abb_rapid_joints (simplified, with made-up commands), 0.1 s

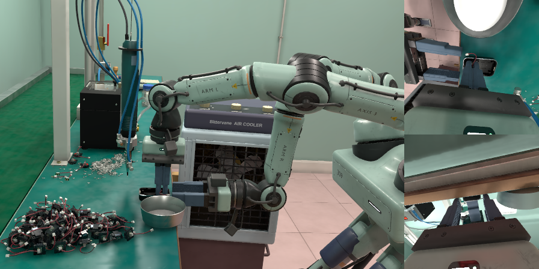R joints -41 77 -21 98 -142 80 173, 494 43 14, 100 -6 -3, 6 100 0, 52. L joints -12 67 11 39 -33 73 -70, 530 40 23, 0 0 -100, 100 -7 0, 4. Torso joints 272. Camera 567 1010 451, -12 -95 -28, -99 10 7
T_ROB_R: MoveAbsJ [-41.3,76.7,-21.0,98.2,-142.0,80.4,172.8], v10, fine, tool0;
T_ROB_R: g_MoveTo 51.5;
T_ROB_L: MoveAbsJ [-11.6,67.2,11.0,39.1,-33.0,73.4,-70.3], v10, fine, tool0;
T_ROB_L: g_MoveTo 4.4;
Set_torso [271.6];

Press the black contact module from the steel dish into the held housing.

T_ROB_L: g_MoveTo 14.4;
